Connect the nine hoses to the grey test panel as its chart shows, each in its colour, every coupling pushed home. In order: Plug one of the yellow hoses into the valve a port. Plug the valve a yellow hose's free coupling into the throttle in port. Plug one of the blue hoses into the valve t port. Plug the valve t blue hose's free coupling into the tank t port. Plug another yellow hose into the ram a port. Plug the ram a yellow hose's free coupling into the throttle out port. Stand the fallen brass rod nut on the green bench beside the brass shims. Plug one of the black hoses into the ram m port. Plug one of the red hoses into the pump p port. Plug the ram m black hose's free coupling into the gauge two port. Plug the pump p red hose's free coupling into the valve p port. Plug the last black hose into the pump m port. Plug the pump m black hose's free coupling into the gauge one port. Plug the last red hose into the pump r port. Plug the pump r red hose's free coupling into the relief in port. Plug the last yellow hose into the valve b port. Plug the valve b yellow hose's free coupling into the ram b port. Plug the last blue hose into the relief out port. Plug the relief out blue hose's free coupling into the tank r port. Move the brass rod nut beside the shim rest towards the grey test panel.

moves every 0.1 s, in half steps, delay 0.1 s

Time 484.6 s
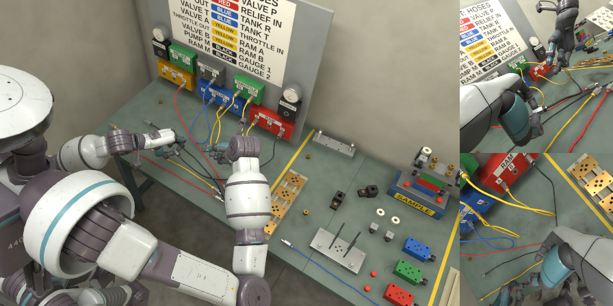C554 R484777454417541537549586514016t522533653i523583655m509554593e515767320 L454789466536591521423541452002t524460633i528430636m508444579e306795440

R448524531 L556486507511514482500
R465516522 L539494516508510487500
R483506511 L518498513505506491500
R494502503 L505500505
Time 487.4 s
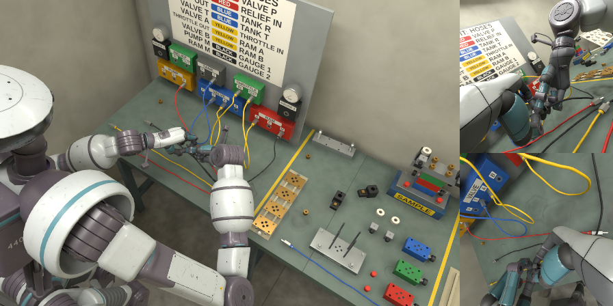C554 R467787462411529535540586531004t521540653i524574655m509554593e504779323 L465786468548585524424553463002t524460633i528430636m508444578e312796443

Rt501507498i502490498m500500498
Rt502515495i503481494m500499496
Rt502522492i504475491
Ri504477491m500500496
Rt502523492i504477491m500500496
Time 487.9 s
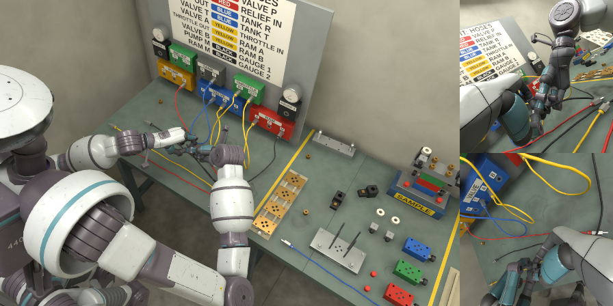C554 R467787462411529535540586531001t521542653i524573655m509554590e504779323 L465786468548584524424553463002t524460633i528430636m508444578e312796443

Rm500500496
Rt503522492m500500496
hold
Rm500500496
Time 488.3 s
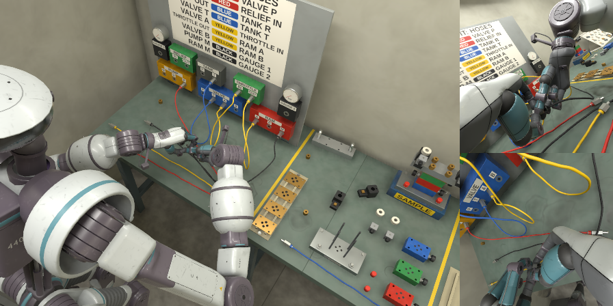C554 R467787462411529535540586531000t521542653i524572655m509553586e504779323 L465786468548584524424554463002t524460633i528430636m508444578e312796443

Lt500494498i501506497
Rm500501497 L500500500500502500500t500501500i500501500
Li500499500
Lt500501500
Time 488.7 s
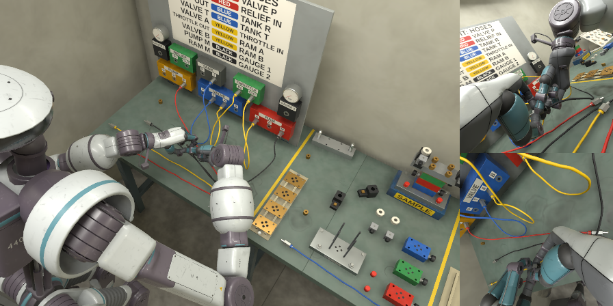C554 R467787462411529535540586531000t521543653i524572655m509554581e504779323 L465786468548584524424553463002t524460633i528430636m508444578e312795443

Rm500501498 Lt500501500i500498500
Lt500502500
Lt500506500i499494500m500500501
Lt500508500i498489499m500501506
L493496509t500509500i498488499m500502509
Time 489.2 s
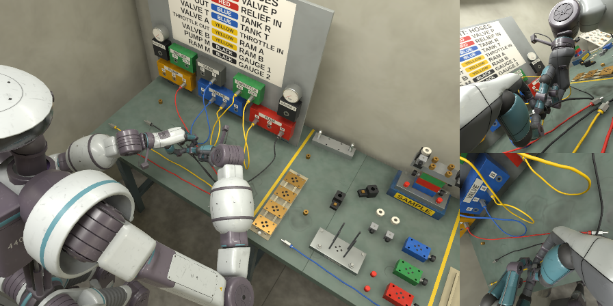C554 R467787462411529535540586531001t521543653i524572655m509555579e504779323 L465786468548585524424553463006t524462633i527428636m508444578e311795443

L480488526t500505500m500502509
L464472540t500502500m500500507
L451452550t500499500m500499505
L441442552498496502500t500498500
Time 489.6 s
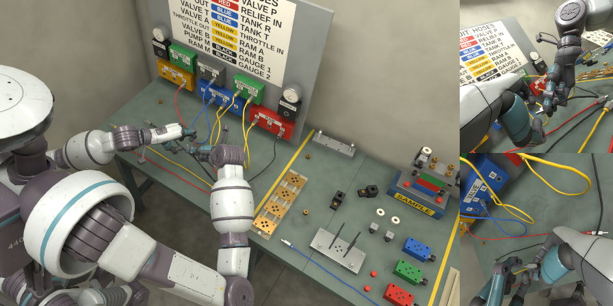C554 R467787462411529535540586531001t521543653i524572655m509556579e504779323 L461783473548584524424554463020t524471633i525415635m508447589e307792447

L432442554498490502500m500500502e446456541
R505490495498504500500 L421462551496482503500
R514470486498512500500 L413492550495472505500m500500501
R528446475498520498500 L410516547495466507500
